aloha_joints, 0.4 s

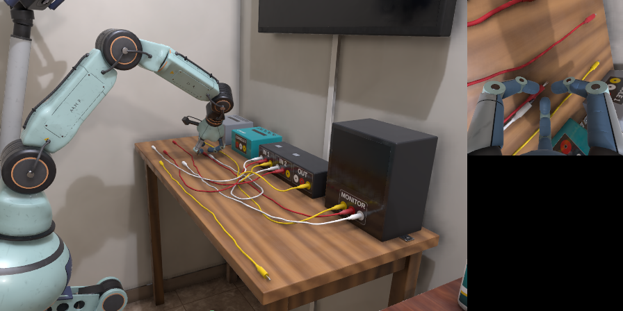R joints -5 22 87 38 61 -46, 540 188 20, -2 56 -83, 86 44 27, 22, tips 0 -19 133, 17 10 133, -17 10 133. Torso joints 24. Base. Camera 45 -1046 436, 42 85 -31, 90 -44 1
[-0.095, 0.386, 1.515, 0.658, 1.067, -0.804, 0.16, 0.000, -0.019, 0.133, 0.017, 0.010, 0.133, -0.017, 0.010, 0.133, 0.024, 0.000, 0.000, 0.000]

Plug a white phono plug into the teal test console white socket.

[-0.103, 0.398, 1.516, 0.662, 1.054, -0.809, 0.16, 0.000, -0.019, 0.133, 0.017, 0.009, 0.133, -0.017, 0.010, 0.133, 0.024, 0.000, 0.000, 0.000]
